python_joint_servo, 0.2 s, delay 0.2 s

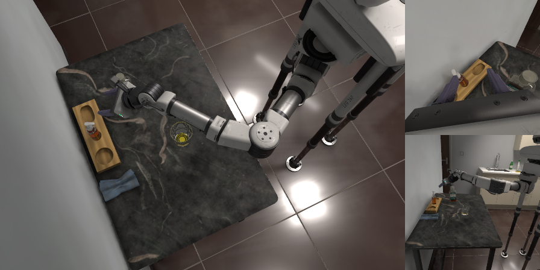R joints -29 97 89 90 105 41 -26, 900 -284 956, 57 -56 -60, -70 -71 -1, 65. Torso joints 558. Base. Camera 926 329 2102, -20 -27 -94, -84 55 2
arm.servo_j([-0.501, 1.690, 1.560, 1.575, 1.827, 0.710, -0.462])
arm.gripper.move(0.065)
torso.move(0.558)
base.move(0.000, 0.000, 0.000)

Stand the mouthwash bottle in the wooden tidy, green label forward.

arm.servo_j([-0.555, 1.665, 1.484, 1.726, 1.601, 0.724, -0.164])
